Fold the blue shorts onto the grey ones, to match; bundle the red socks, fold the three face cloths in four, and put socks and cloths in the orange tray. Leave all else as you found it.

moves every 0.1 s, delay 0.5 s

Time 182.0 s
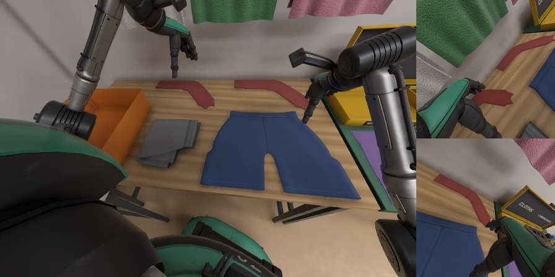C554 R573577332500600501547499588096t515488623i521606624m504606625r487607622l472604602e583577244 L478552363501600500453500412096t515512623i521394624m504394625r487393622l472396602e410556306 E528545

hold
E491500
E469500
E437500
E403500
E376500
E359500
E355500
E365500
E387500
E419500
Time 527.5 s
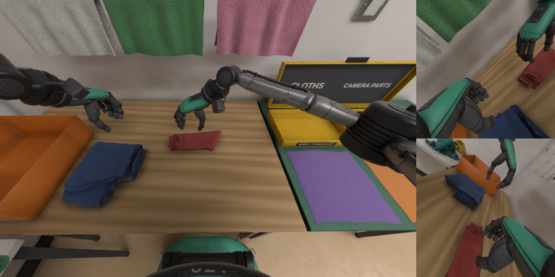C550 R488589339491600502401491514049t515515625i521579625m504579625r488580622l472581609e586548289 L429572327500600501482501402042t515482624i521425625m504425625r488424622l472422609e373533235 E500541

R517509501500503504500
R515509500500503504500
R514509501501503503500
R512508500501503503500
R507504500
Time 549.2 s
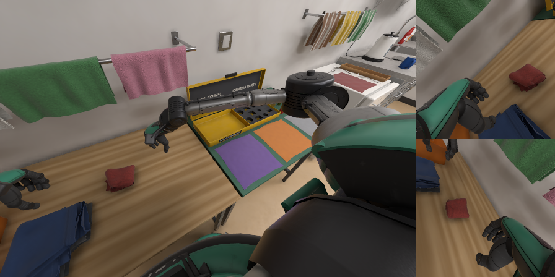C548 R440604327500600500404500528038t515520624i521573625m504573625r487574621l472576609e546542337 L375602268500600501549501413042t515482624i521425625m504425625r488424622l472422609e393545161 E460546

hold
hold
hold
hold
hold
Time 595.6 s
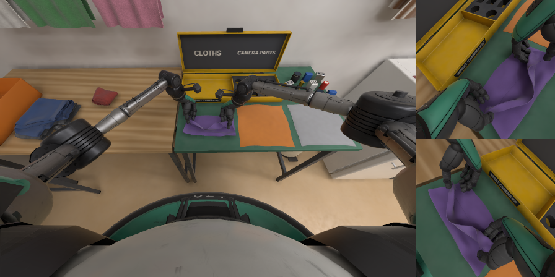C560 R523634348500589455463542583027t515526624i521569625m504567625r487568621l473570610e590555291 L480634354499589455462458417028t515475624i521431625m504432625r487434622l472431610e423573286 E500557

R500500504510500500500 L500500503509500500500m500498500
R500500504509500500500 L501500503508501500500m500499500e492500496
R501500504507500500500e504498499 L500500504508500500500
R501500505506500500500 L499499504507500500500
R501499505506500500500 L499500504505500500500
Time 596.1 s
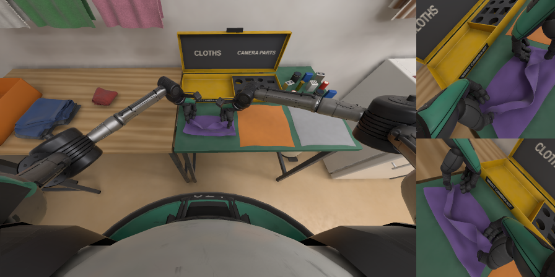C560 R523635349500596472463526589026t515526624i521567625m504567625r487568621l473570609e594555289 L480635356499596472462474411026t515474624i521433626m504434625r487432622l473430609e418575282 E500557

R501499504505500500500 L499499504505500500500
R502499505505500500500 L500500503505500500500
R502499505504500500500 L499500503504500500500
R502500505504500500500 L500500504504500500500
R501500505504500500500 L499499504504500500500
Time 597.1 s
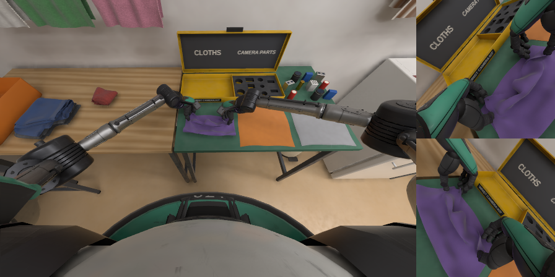C560 R524634355500600494463506593026t515526624i521567625m504567625r487568621l473570609e597555286 L480635361499600494462494408026t515474624i521433626m504433625r487432622l473430609e414576278 E500557

R501500505503500500500 L499500504503500500500
R501499505503500500500 L499500504503500500500
R501499505 L500500503
R502499505502500500500 L499499503502500500500
R501499505503500500500 L499499504503500500500
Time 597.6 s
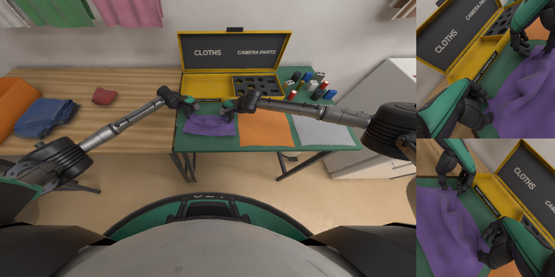C560 R525634358500600500463500593026t515526624i521567625m504567625r487568621l473570609e597556286 L480634363500600500462500407026t515474624i521433626m504433625r487432622l473430609e414576278 E500557

R502500505 L499500504
R502500505502500500500 L499500504502500500500
R502500505502500500500 L500499504502500500500
R501500505502500500500 L500500504502500500500
R501499505502500500500 L499500504
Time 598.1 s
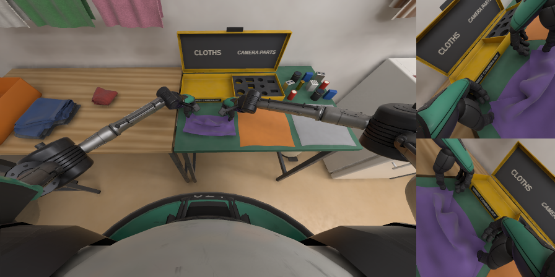C560 R526634361500600505463496593026t515526624i521567625m504567625r487568621l473570609e597557286 L479634366500600504462504407026t515474624i521433626m504433625r487432622l473430609e414577277 E500557

R501499505 L499499504502500500500
R502500506501500500500 L499499505
R502499506502500500500 L499500504501500500500
hold
hold
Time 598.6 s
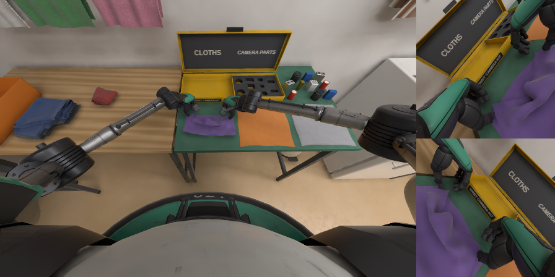C560 R526634364500600508463492592026t515526624i521567625m504567625r487568621l473570609e596557286 L479634368500600508462507408026t515474624i521433626m504433625r487432622l473430609e414577278 E500557

L500499500
hold
L500499500
R500497500501499502500 L500497500502501499500
R500494499502498503500 L500493499503503497500
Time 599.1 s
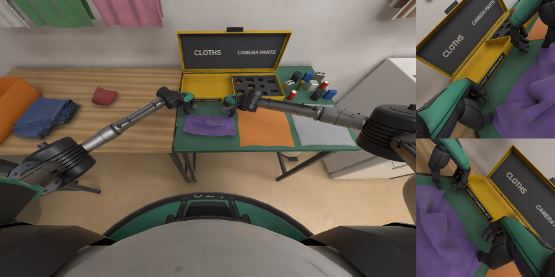C560 R527634366500599511463490592026t515526624i521567625m504567625r487568621l473570609e596558286 L479634370500600510462509408026t515474624i521433626m504433625r487432622l473430609e415577278 E500557

R500492498503497504500 L501492498504504496500
R499492498503497504500 L502492498504504496500
R498494498502496503500 L503494498503504497500
R496497498502495502500 L505496498501504498500
R494499496501495501500 L508498496500505499500
R492500495500495500500 L511499495500506500500
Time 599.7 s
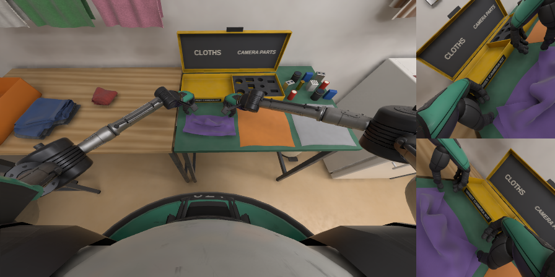C560 R527632366496599513461486591026t515526624i521567625m504567625r487568621l473570609e598557285 L479632370504599514459514410026t515474624i521433626m504433625r487432622l473430609e413577277 E500557

R492499495500496500500e498495504 L510500494500504500500
R493501495500497500500 L508501495500502500500
R495505496 L505505496500501500500
R497508497 L503508497
R499506499 L501506498
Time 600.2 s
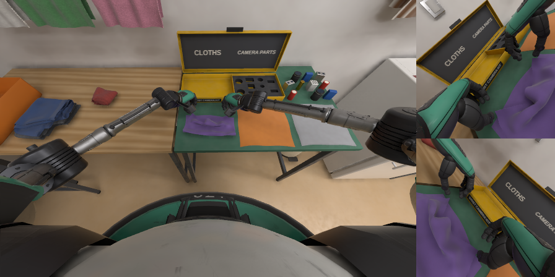C560 R524630365492599515454483587026t515526624i521567625m504567625r487568621l473570609e599557284 L483630368508598516452517414026t515474624i521433626m504433625r487432622l473430609e411576276 E500557

hold
L500500500
hold
hold
R500501500 L500501500
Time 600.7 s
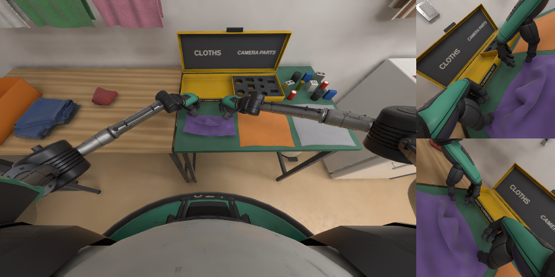C560 R522633363492599515451483586026t515526624i521567625m504567625r487568621l473570609e598557285 L485633366508598515450517415026t515474624i521433626m504433625r487432622l473430609e412577276 E500557

R500503500 L500503500
R500504500 L500505500500500499500
R501504500500499501500 L500505500
R500504500 L500505500
R500504500 L500504500
R500500500 L500500500
hold
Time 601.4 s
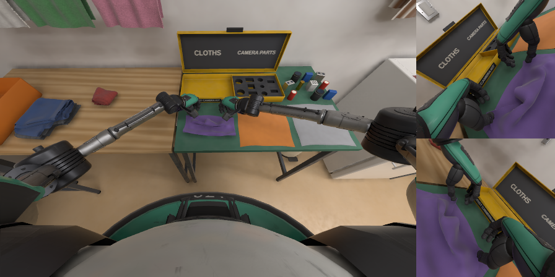C560 R522634363492599515452483586026t515526624i521567625m504567625r487568621l473570609e598558285 L485634366509598515451518415026t515474624i521433626m504433625r487432622l473430609e413578276 E500557

hold
L500500500
hold
Rt500501500
R500500500 Lt500500501
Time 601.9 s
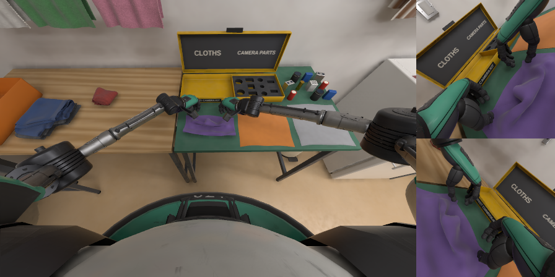C560 R522635363491598515451483585026t515526624i521567625m504567625r487568621l473570609e598558285 L485635367509598515451518415026t515474624i521433626m504433625r487432622l473430609e413578276 E500557

hold
L500501500
R500501500
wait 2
Lt501501500
R501501500 L499502500
R502501500t501500501 L498502499t501501499
R503501499 L497501499
R504501499 L496501499
R504501499t499498500 L495501499
R505501499t498497500 L495502498t499502501
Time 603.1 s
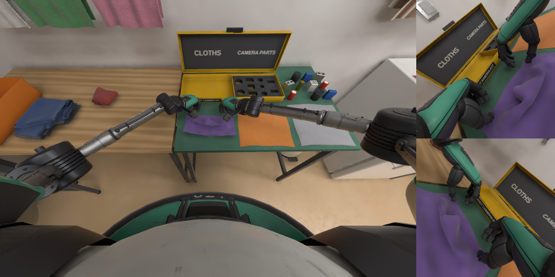C560 R522635363491598515451483585026t515527624i521567625m504567625r487568621l473570609e598558285 L485635367509598515451518415026t515473625i521433626m504433625r487432622l473430609e413578276 E500557

R505501498t497496500 L496502498t498503501
R505501498 L495502498
R505501499t498495500 L494502498t497505501
R505502499 L494502498t497506501
R505502499t498495501 L494502498
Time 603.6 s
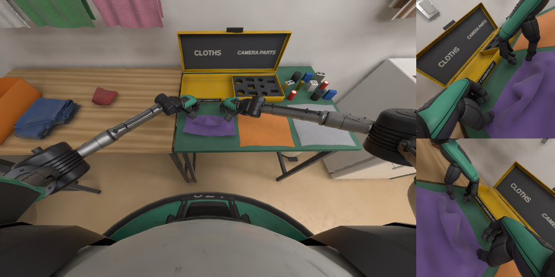C560 R524635363491598515451483585023t517529624i521567625m504567625r487568621l473570609e599558284 L483635366509598515451518415024t517472624i521433626m504433625r487432622l473430609e411578275 E500557

R505501499 L494502499t498507501
R505501499 L495502499t498508502
R504502499t498495501 L495502499
R504502499 L495503499t498508501
R504502499 L495503498
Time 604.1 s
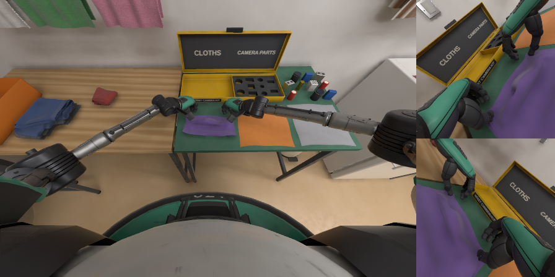C560 R526635362491598515451482585024t515528624i521567625m504567625r487568621l473570609e601557283 L481635365509598515451518415023t516471624i521433626m504433625r487432622l473430609e410577274 E500557

hold
Lt498508501
hold
Rt498495500
Rt498492500i500503500m500502500r500502500l500502500
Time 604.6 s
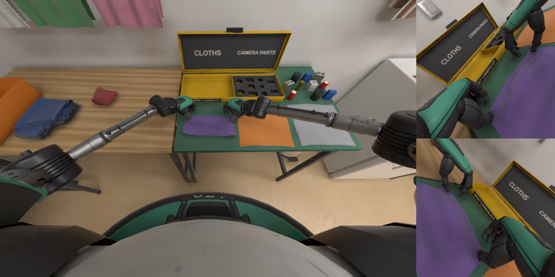C560 R528635362491598515451482585025t515527624i521567625m504567625r487568621l473570609e602557282 L479635365509598516451518415024t515472624i521433626m504433625r487432622l473430609e408577273 E500557

R501500500t498485500i500508500m500508500r500508500l500508500 L499502500
R501498500t498482500i500510500m500509500r500509500l500509500 L499500500
R500496500t498482500 L499499500
R500495500 L500498500
R500494500t500494499 L500496500
R500493500t502506500 L500495500t500502501
R499493500t502509500 L500494500t501497500
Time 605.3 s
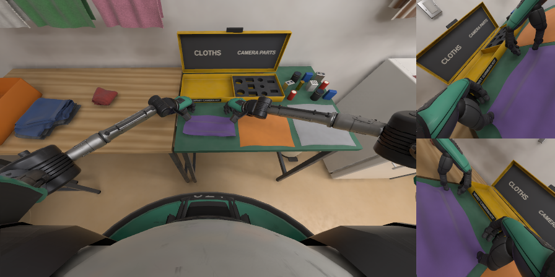C560 R529634361491598515451483585041t514518624i521574625m504574625r487574621l472577610e602556281 L479635364509598515451518415027t515474624i521433626m504433625r487432622l473430609e408577273 E500557

R500493500 L500493500t501494499
R500494500t501505500 L500493500
R500494500 L500493500
R500494500 L500493500
R500494500 L500492500
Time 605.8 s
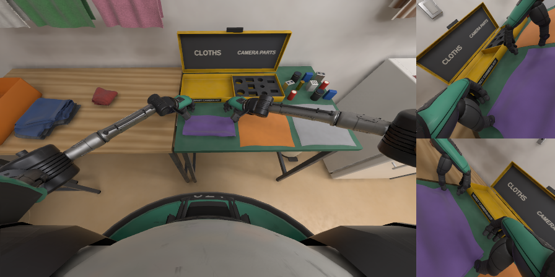C560 R529631361491598515451483585050t514512624i521577625m504577625r487577621l472579609e603555281 L479633364509598515451518415032t514480626i521433626m504433625r487432622l473430609e407576273 E500557

R500495500 L499491500
R500495499500499500500 L498491499
R500495498499495499500 L495490498499499501500
R500496496499492499500 L491489496498498501500
R500496495499489499500 L486488495497497501500
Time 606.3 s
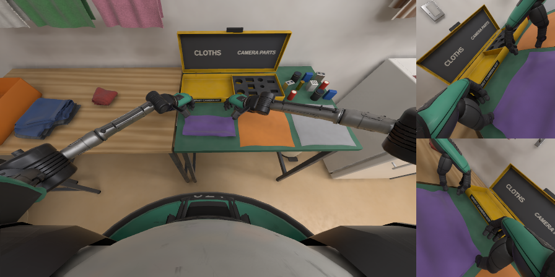C560 R529628361491598515451483585046t515516624i521577625m504577625r487577621l472579609e604553281 L478629364509598515451518415027t515474624i521433626m504433625r487432622l473430609e406575273 E500557

R500496493498487499500 L482488494497497501500
R501495493498484499500 L479488493497496502500
R501496492498483498500e497472511 L477488492497496502500
R501497492499483498500e496478509 L476488492496495502500
R501497493499484498500e498491504 L475488492496495502500
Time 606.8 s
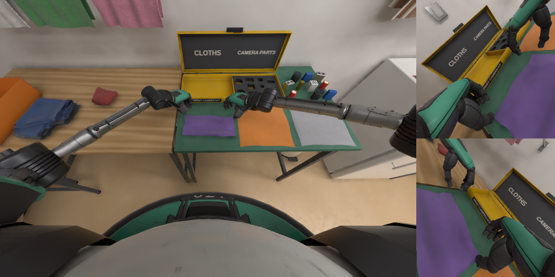C560 R529626360491599513442484580046t515516624i521577625m504577625r487577621l472579609e605549282 L475624363507599513453515413027t515474624i521433626m504433625r487432622l473430609e403573272 E500557

R500498493498485499500e500504499 L477489492497496501500
R499499492498486499500 L479491493498497501500
R499499493499487499500 L480492493498497501500
R499500494499488499500 L480493493498497501500
R500501495499489499500 L481492494498497500500
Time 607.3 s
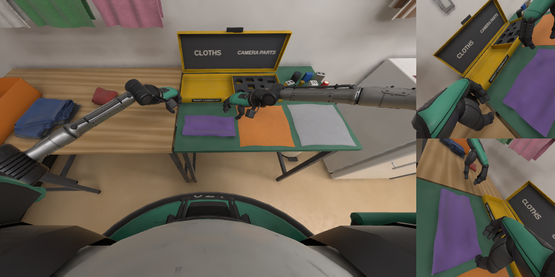C560 R529624356491599508421488560046t515516624i521577625m504577625r487577621l473579609e605539286 L462618359503600508459509409027t515474624i521433626m504433625r487432622l473430609e395568268 E500557

R499501495499490499500 L482493494498497500500
R499501495500491499500 L482494493498498501500
R499502496500491500500 L482494493498498501500
R500503496499491500500 L482494494498498501500
R500502496500492499500 L483495494499498500500
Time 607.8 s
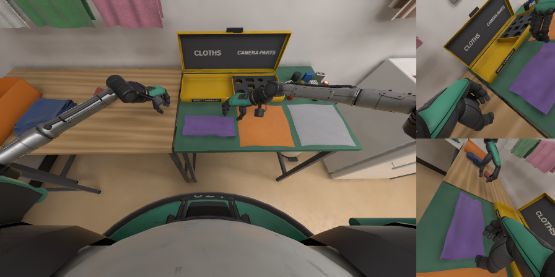C560 R529625352492600504409491540046t515516624i521577625m504577625r487577621l473579609e604543285 L451613355502600505465505407027t515474624i521433626m504433625r487432622l473430609e388562263 E500557

R499502496500493499500 L484495495499498500500
R499503497500493499500 L484496495499498500500
R500504497500493499500 L485496495499498501500
R499503497500494499500 L486497495499498501500
R499503497500495499500 L487497495
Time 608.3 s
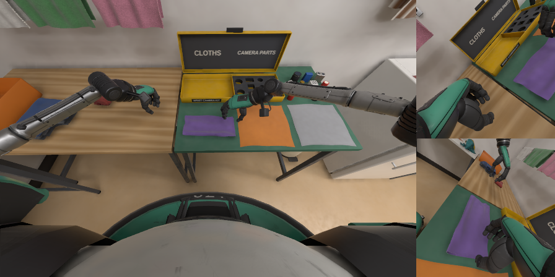C560 R529626350493600502403493525046t515516624i521577625m504577625r487577621l473579609e603546285 L442611351501600502468502405027t515474624i521433626m504433625r487432622l473430609e383557258 E500557

R500503498499495500500 L488497495499499500500
R500503498499495500500 L488497496499499500500
R499503498500496499500 L489498496499499500500
L493499497
R500500499 L498500499500499500500
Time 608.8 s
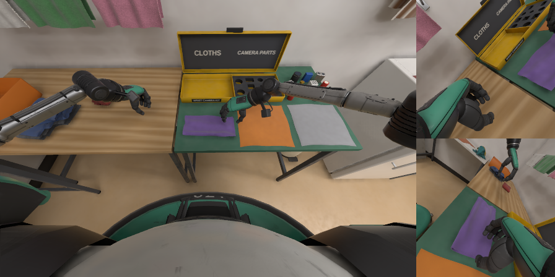C560 R528628348495600501401495513046t515516624i521577625m504577625r487577621l473579609e601548286 L434609349500600501472501404027t515474624i521433626m504433625r487432622l473430609e380553254 E500557

L500500500
hold
hold
R500502500500499500500
R500505500e497501502
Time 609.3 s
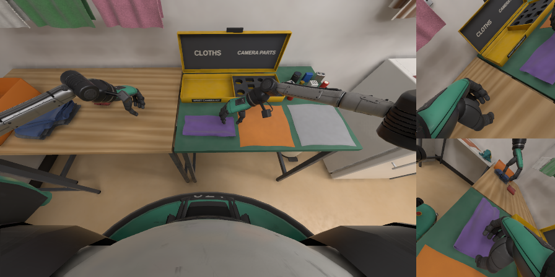C560 R528629348495600500400495508046t515516624i521577625m504577625r487577621l473579609e600549287 L430608347500600500473500404027t515474624i521433626m504433625r487432622l473430609e378550252 E500557

R499508500500499501500e497502502
R499508500500499501500
R499508499
R499506499500499500500
R500504499
R500501500
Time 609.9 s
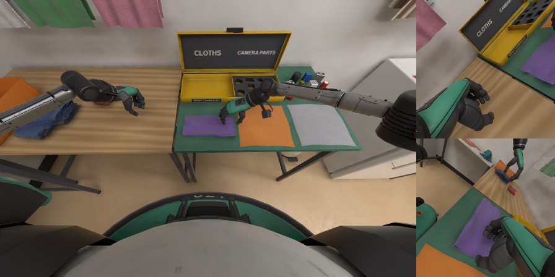C560 R528630348495600500400495507046t515516624i521577625m504577625r487577621l473579609e599549288 L430608347500600500474500404027t515474624i521433626m504433625r487432622l473430609e378550252 E500557

hold
hold
hold
R500502500
R500504500
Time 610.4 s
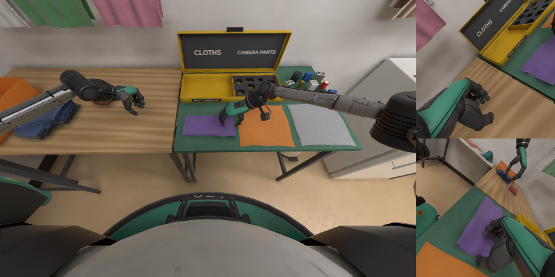C560 R528633347495600500400495506046t515516624i521577625m504577625r487577621l473579609e598551288 L430608347500600500474500404027t515474624i521433626m504433625r487432622l473430609e378550252 E500557

R500505500
R500505500
R500505500
R500505500
R500500500
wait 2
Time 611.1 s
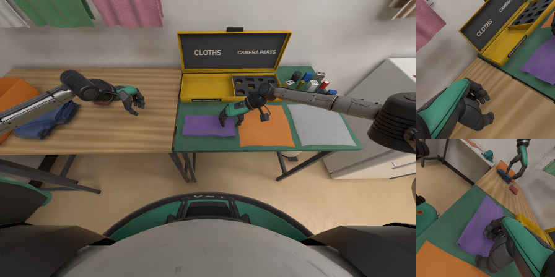C560 R528635347495600500400495506046t515516624i521577625m504577625r487577621l473579609e597552288 L430608347500600500474500404027t515474624i521433626m504433625r487432622l473430609e378550252 E500557

hold
hold
R500500499
hold
R500501499t499500501
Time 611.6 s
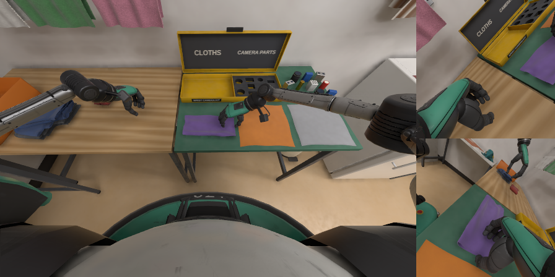C560 R528636348495600500400495506046t516516624i521577625m504577625r487577621l473579609e597552288 L430608347500600500474500404027t515474624i521433626m504433625r487432622l473430609e378550252 E500557

R500502500
R500503500
hold
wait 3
Rt499505499i500496500m500496500r500496500l500497500
R500504499500500500500m500495500r500495500l500496500
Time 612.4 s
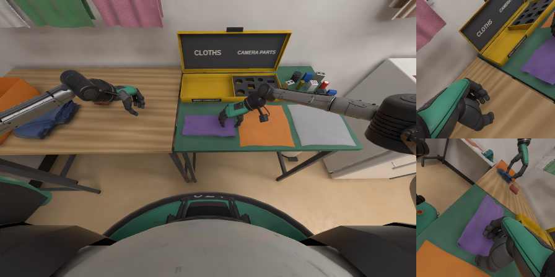C560 R528636348495600500400495506046t515516625i521577625m504577625r487577621l473579609e597552288 L430608347500600500474500404027t515474624i521433626m504433625r487432622l473430609e378550252 E500557

R500503499500500499500
R498503500t500505500i500496500m500495500r500495500l500496500
R496502500m500495500r500495500l500496500
R495502500i500496500l500496500
R495502500t500501500i500497501m500495500r500496500l500496500
R495503500i500497500m500495500r500496500l500495500
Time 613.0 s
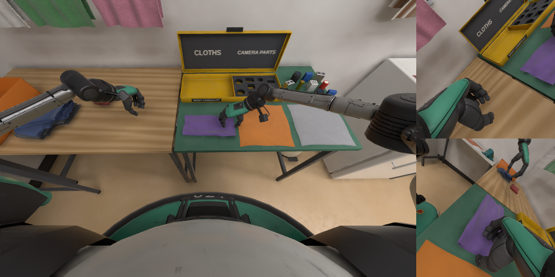C560 R528636348497600500400497506040t515518624i521574625m504572625r487573621l472576609e597552288 L430608347500600500474500404027t515474624i521433626m504433625r487432622l473430609e378550252 E500557

R495502500i500496500r500496500l500495500
R495502500i500495500m500495500r500496500l500495500
R494502500m500495500r500496500l500494500
R494503500t500505499i500496500m500496500r500496500l500494500
R495502500t500505500i500495500m500496500r500496500l500494500
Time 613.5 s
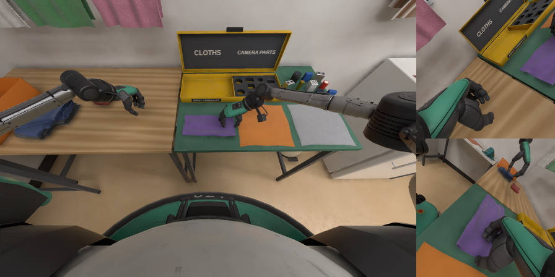C560 R526636348497600500400497506038t515514625i521569625m504565625r487567621l472570609e596552289 L430608347500600500474500404027t515474624i521433626m504433625r487432622l473430609e378550252 E500557

R495502500i500495500m500496500r500496500l500494500
R494502500t500505500i500496500m500496500r500495500l500494500
R495503500i500495500m500496501r500495500l500494500
R495503500i500496500m500496500r500495500l500494500
R495502500i500496501m500496501r500495500l500494500
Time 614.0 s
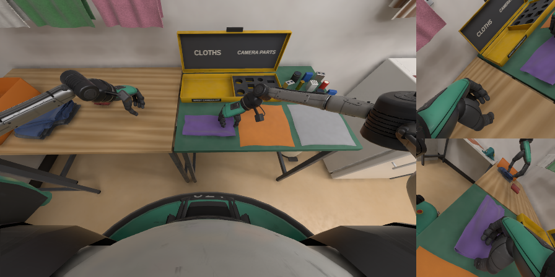C560 R524636348497600500400497506034t515511624i521562625m504558625r487560621l472561610e595552290 L430608347500600500474500404027t515474624i521433626m504433625r487432622l473430609e378550252 E500557

R495502500i500496500m500496500r500495500
Ri500495500m500496501r500495500
R498503500i500495499m500497500r500495500
Rt500510500i500497500m500500501
Rt501520498i500496498m500498499
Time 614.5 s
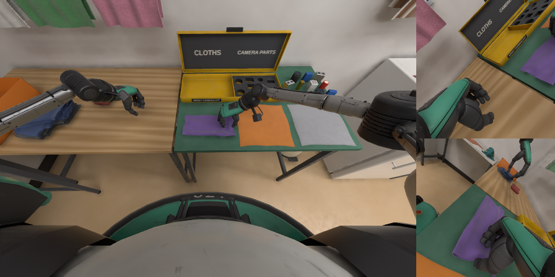C560 R522636348497600500400497506027t515510625i521554625m504551625r487553621l472552610e594552290 L430608347500600500474500404027t515474624i521433626m504433625r487432622l473430609e378550252 E500557

Rt502531494i499491496m500495497
Rt503540490i498486494m501492496
Rt503532490
Ri499491495
Rt502528490
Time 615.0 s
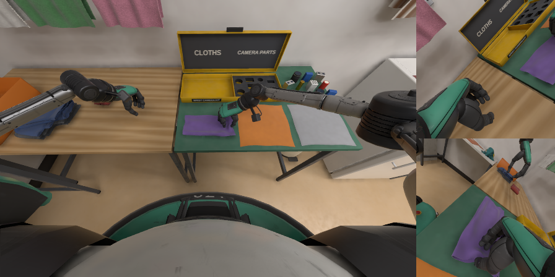C560 R522636348497600500400497506018t515514625i521546624m504547625r487547622l472549610e593553291 L430608347500600500474500404027t515474624i521433626m504433625r487432622l473430609e378550252 E500557

Rt502528490
hold
R499499500500500500500
R499496500
R498493500500499500500m498496498
